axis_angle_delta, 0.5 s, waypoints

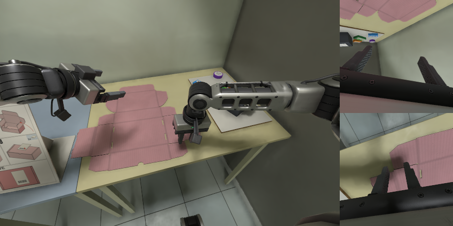R 385 -121 53, 0 10 -99, -1 99 10, 32. L 519 111 240, 69 -49 -53, 70 63 33, 100. Base. Head -10 47. Camera 118 -14 502, 67 -12 -73, -18 -98 0

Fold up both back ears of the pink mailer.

right position: 0.1 0.0 -3.0; rotation: 0.94 -0.22 -0.26 0.2; gripper: 2.9
left position: -9.6 6.5 -8.8; rotation: -0.02 0.79 0.61 63.8
base: 0.0 0.0 0.0
head: -0.1 0.0
